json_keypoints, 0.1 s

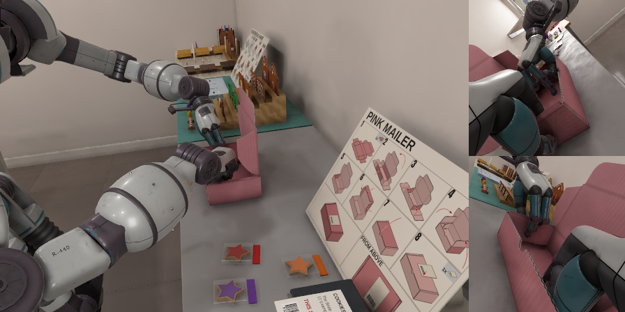R 585 -67 16, 14 33 -94, 55 76 35, 0, tips 30 55 100, 25 63 155, 8 54 93. L 584 77 38, 24 -26 -94, -12 95 -29, 7, tips 19 -37 152, 25 -69 151, 9 -61 83. Base. Camera 518 -1004 571, 10 89 -45, 99 -15 -9
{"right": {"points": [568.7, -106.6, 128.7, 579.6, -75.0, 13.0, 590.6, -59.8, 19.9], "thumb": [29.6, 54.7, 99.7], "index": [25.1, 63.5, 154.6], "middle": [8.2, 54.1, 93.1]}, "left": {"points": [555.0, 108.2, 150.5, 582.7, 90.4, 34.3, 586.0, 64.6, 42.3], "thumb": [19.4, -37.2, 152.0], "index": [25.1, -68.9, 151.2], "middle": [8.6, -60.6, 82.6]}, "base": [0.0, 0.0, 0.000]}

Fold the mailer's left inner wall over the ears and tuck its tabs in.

{"right": {"points": [570.6, -106.2, 111.6, 579.5, -77.1, -4.9, 590.6, -61.8, 1.5], "thumb": [29.7, 54.5, 99.3], "index": [23.0, 64.2, 153.8], "middle": [8.2, 54.1, 93.0]}, "left": {"points": [559.2, 89.9, 147.2, 585.1, 80.9, 29.9, 587.5, 61.3, 33.7], "thumb": [22.4, -47.2, 150.0], "index": [25.1, -69.9, 151.2], "middle": [8.6, -58.9, 82.0]}, "base": [0.0, 0.1, 0.000]}
